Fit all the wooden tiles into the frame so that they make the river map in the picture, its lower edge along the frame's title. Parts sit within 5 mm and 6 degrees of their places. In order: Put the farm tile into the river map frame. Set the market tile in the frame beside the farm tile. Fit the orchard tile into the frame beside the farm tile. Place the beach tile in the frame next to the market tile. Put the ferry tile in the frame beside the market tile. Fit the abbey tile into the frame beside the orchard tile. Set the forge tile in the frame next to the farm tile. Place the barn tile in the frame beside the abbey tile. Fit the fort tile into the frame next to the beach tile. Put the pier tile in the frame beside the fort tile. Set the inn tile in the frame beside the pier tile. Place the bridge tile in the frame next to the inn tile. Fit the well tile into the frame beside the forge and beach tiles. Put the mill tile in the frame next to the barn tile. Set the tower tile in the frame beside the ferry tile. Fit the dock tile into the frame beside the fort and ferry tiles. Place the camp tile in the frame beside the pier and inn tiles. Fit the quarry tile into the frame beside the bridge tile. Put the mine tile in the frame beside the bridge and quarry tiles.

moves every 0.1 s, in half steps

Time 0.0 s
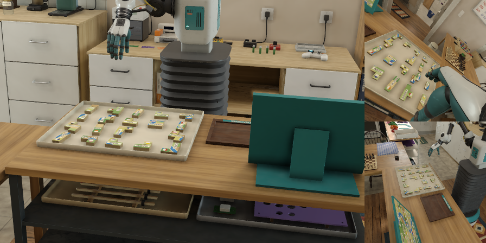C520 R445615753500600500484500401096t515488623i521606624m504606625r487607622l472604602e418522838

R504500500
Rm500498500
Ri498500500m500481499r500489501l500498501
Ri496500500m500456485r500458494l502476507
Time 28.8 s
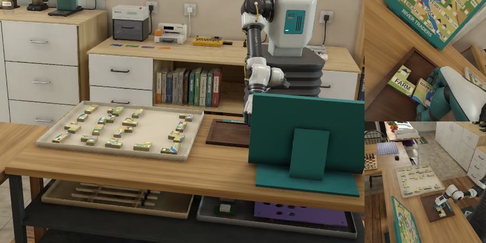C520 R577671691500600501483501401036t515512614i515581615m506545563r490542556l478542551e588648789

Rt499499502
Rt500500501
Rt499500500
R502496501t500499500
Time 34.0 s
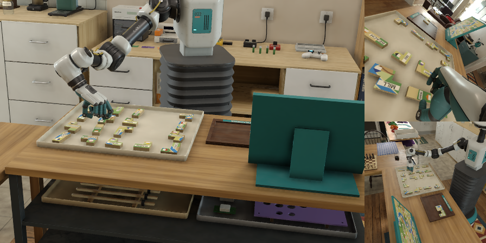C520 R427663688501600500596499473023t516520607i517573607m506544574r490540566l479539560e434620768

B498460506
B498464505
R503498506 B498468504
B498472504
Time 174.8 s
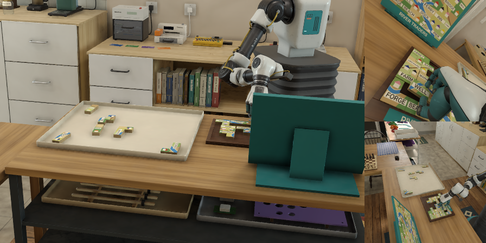C520 R581666700500600500478499402013t518527607i518565609m506545562r490543556l478541551e561645796

R521510502501486498500
hold
hold
hold
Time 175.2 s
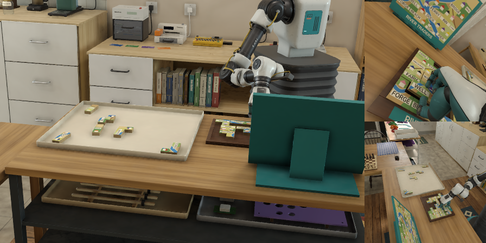C520 R582667700500600500482500402013t518527607i518565609m506545562r490543556l478541551e562646797

R502504501498498499500
R502504501499496497500
R501504503501496498500
R501504503501496498500
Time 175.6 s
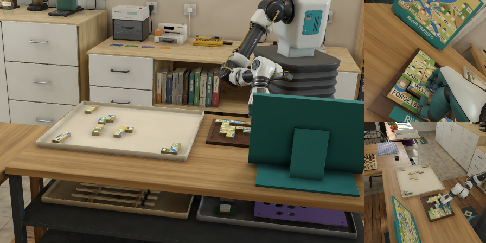C520 R582667700501600500484500401013t518527607i518565609m506545562r490543556l478541551e561645797

R502508501
R502510501
R502512501
R501510503
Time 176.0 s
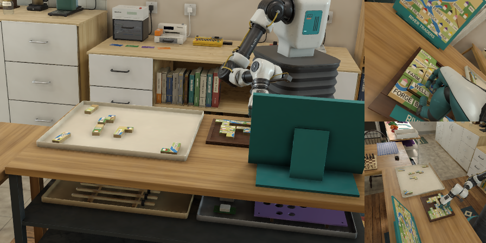C520 R582669700502600500485501401013t518527607i518565609m506545562r490543556l478541551e561645798

hold
R502502501
hold
hold
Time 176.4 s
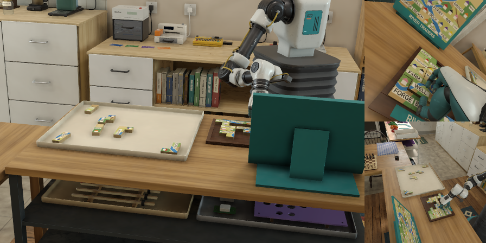C520 R582669700502600500485501401013t518527607i518565609m506545562r490543556l478541551e561645798

hold
R502504501i502488494
R502504501501498498500
R502504501
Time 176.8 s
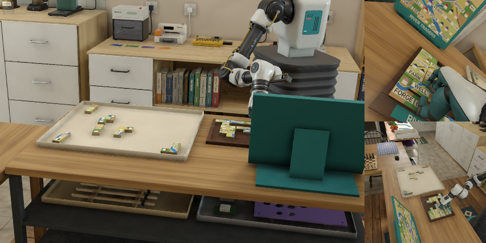C520 R582670700503600501486501401013t518527607i518565608m506545562r490543556l478541551e561645798

hold
R504504502
R506504501t500507497i502491496
R506502501t500502499i501497499
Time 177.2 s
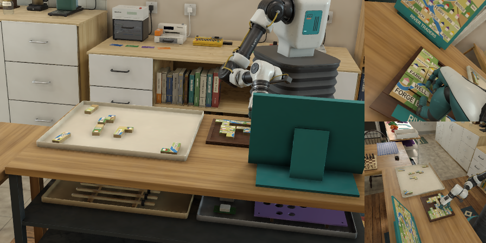C520 R583670700503600501486501401013t518527607i518565609m506545562r490543556l478541551e561645798

Rt500499500i500501500
Rt500496501i499503500
Rt499494500i499505500
Rt499497500i499505500m500499503r500499502l500499501
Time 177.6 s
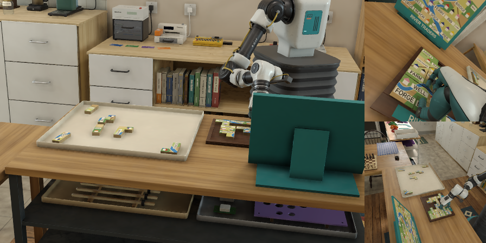C520 R583670700503600501486501401019t517522607i517569609m506545562r490543556l478541551e562646798

Rt499499499m500499507r500497503l501497503
Rt500501499i500501499m500499509r500498506l500498505
Rr500499504
Rm500500505l500500502
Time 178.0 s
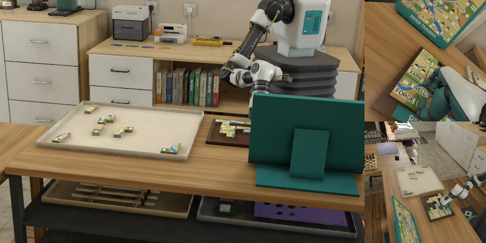C520 R583670700503600501486501401019t517523606i517570608m506543572r490540561l478539556e562646798

Rr500500502l501500502
hold
Rr500500502
Rr500500502l500500502
R502496501r500500502
R502488501r500500502
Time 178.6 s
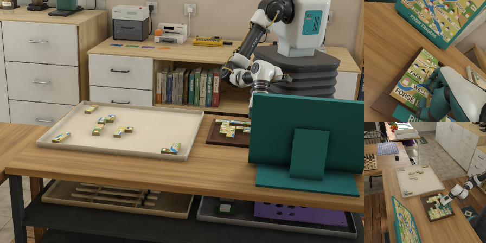C520 R583670700503600501486501401019t517523606i517570608m506543574r490540565l479539559e561646798

R505478498500504500500l500500501
R512468495500510500500
R526466489499522502500t499497500i499503500
R547472479499540502500
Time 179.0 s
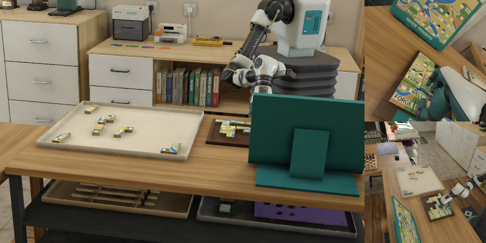C520 R585664699503600500478501402020t517522606i517571608m506543574r490540566l478539559e567647794

R564482472499554502500
R576492467501562503500i500501500
R579498464501566503500
R581502465501568503500
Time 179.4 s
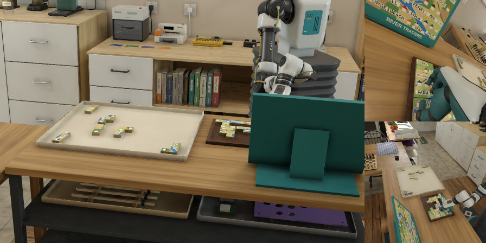C520 R599662692502600499441501419023t516520606i516573608m506543574r490540566l478539560e601651783

R578502466501566503500
R573500468503560504500
R558500474500548504500
R540500484501532503500
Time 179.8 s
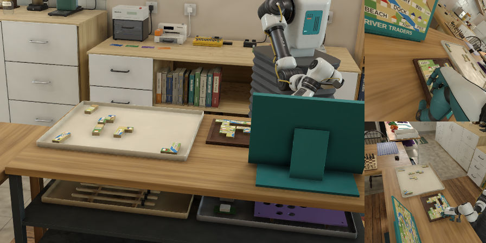C520 R613662686500600500413500450023t516520606i516574608m506543574r490540566l478539560e622642773

R519500494499516502500
hold
hold
R501502503
hold
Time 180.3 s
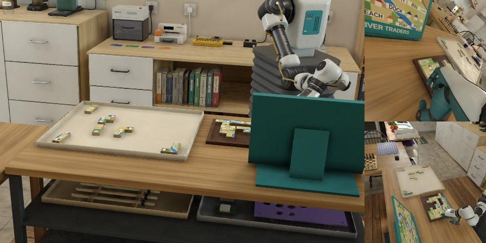C520 R615662685499600500410499456023t516520606i516574608m506543574r490540566l478539560e625639771

hold
B500497498
B499492495
B498485491
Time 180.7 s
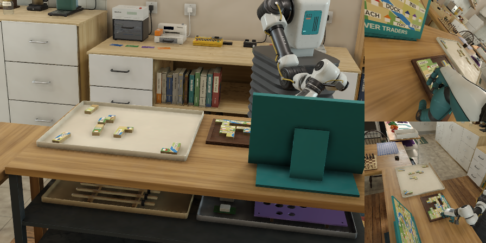C520 R612662685499600500410499457023t516520606i516574608m506543574r490540566l478539560e623639771

B498479486
B497473482
B496467479
B495462476
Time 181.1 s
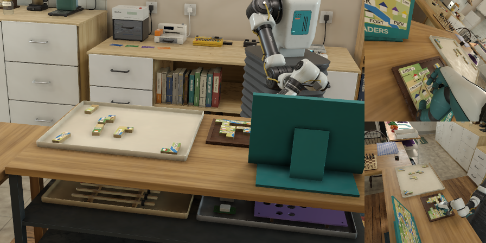C520 R590662684499600500407499462023t516520606i516574608m506543574r490540566l478539560e608639770

B495458472
B494454470
B493450468
B493448466
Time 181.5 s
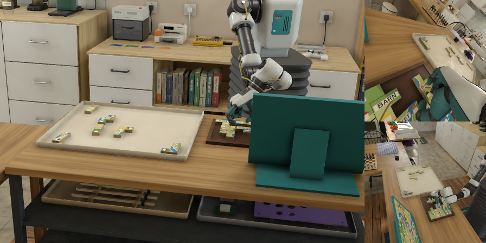C520 R555662686499600500404499471023t516520606i516574608m506543574r490540566l478539560e582639770

B493446464
B493444464
B492443463
B492444463
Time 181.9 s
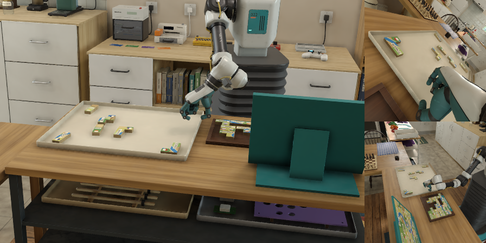C520 R513662693499600500402499482023t516520606i516574608m506543574r490540566l478539560e550639773

B493445464
B493446465
B493449467
B494452469
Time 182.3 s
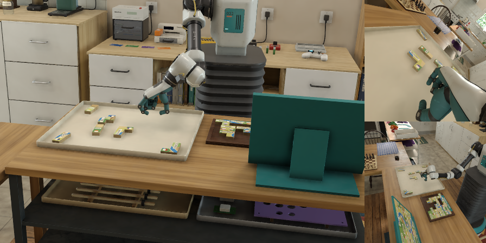C520 R476662703499600500400499492023t516520606i516574608m506543574r490540566l478539560e520639779

B494456471
B495460474
B496464476
R502500501 B497470480
